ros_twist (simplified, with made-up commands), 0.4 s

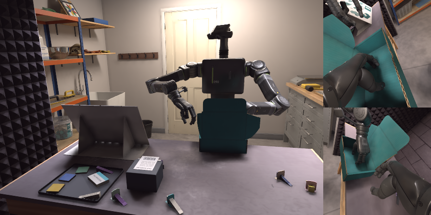R 534 -150 1038, 7 12 -99, 55 82 14, 36, tips 15 21 124, 24 72 125, 7 73 125, -10 40 66, -22 39 60. L 515 38 917, 1 0 -100, -36 93 0, 55, tips 15 -13 125, 24 -83 125, 7 -82 125, -10 -40 66, -21 -39 59. Base. Camera 1679 75 1414, -92 -30 -24, -30 95 -4

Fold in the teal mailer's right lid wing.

right_twist: {linear: {x: 0.019, y: 0.102, z: -0.001}, angular: {x: 0.02, y: -0.03, z: -0.04}}
right_gripper: {position: 0.036}
right_thumb: {thumb_x: 0.000, thumb_y: 0.000, thumb_z: 0.000}
right_index: {index_x: 0.000, index_y: 0.000, index_z: 0.000}
right_middle: {middle_x: 0.000, middle_y: 0.000, middle_z: 0.000}
right_ring: {ring_x: 0.000, ring_y: 0.000, ring_z: 0.000}
right_little: {little_x: 0.000, little_y: 0.000, little_z: 0.000}
left_twist: {linear: {x: 0.001, y: 0.000, z: -0.001}, angular: {x: 0.00, y: 0.00, z: 0.00}}
left_gripper: {position: 0.040}
left_thumb: {thumb_x: 0.000, thumb_y: 0.003, thumb_z: -0.003}
left_index: {index_x: 0.000, index_y: 0.000, index_z: 0.000}
left_middle: {middle_x: -0.001, middle_y: -0.004, middle_z: -0.002}
left_ring: {ring_x: 0.000, ring_y: 0.000, ring_z: 0.000}
left_little: {little_x: 0.000, little_y: 0.000, little_z: 0.000}
cmd_vel: {linear: {x: 0.000, y: 0.000}, angular: {z: 0.000}}
